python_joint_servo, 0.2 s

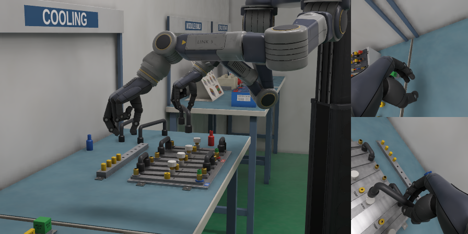R joints -61 -26 64 138 16 -87 17, 346 -238 176, 1 1 -100, 100 -6 1, 12, tips 15 32 124, 23 59 125, 6 58 125, -10 41 58, -22 41 52. L joints 40 78 -90 81 51 -61 48, 622 187 198, 0 0 -100, -100 1 0, 26, tips 15 -26 124, 24 -67 126, 7 -68 126, -9 -40 65, -22 -38 59. Torso joints 671. Base. Camera 788 1361 440, -24 -95 -18, -97 25 0
right.servo_j([-1.073, -0.448, 1.114, 2.412, 0.281, -1.522, 0.291])
right.gripper.move(0.012)
right.move_thumb(0.015, 0.032, 0.124)
right.move_index(0.023, 0.059, 0.125)
right.move_middle(0.006, 0.058, 0.125)
right.move_ring(-0.010, 0.041, 0.058)
right.move_little(-0.022, 0.041, 0.052)
left.servo_j([0.696, 1.366, -1.569, 1.411, 0.897, -1.069, 0.838])
left.gripper.move(0.026)
left.move_thumb(0.015, -0.026, 0.124)
left.move_index(0.024, -0.067, 0.126)
left.move_middle(0.007, -0.068, 0.126)
left.move_ring(-0.009, -0.040, 0.065)
left.move_little(-0.022, -0.038, 0.059)
torso.move(0.671)
base.move(0.000, 0.000, 0.000)

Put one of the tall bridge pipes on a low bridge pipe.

right.servo_j([-1.219, -0.336, 0.904, 2.424, -0.075, -1.649, 0.560])
right.gripper.move(0.000)
right.move_thumb(0.016, 0.039, 0.122)
right.move_index(0.023, 0.056, 0.124)
right.move_middle(0.006, 0.054, 0.124)
right.move_ring(-0.010, 0.042, 0.057)
left.move_thumb(0.015, -0.027, 0.124)
left.move_middle(0.007, -0.068, 0.125)
left.move_little(-0.021, -0.038, 0.059)
